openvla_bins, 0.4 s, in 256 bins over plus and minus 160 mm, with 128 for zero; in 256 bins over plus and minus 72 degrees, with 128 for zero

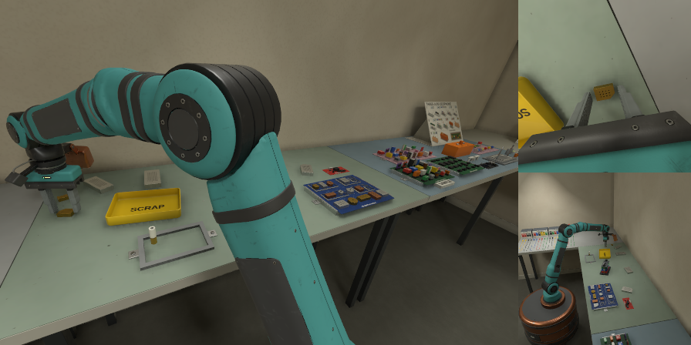R -539 97 646, -7 90 44, -99 0 -17, 47. Base. Camera 436, 8 -90 -44

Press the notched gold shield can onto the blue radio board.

128 129 128 128 128 128 109 128 128 128
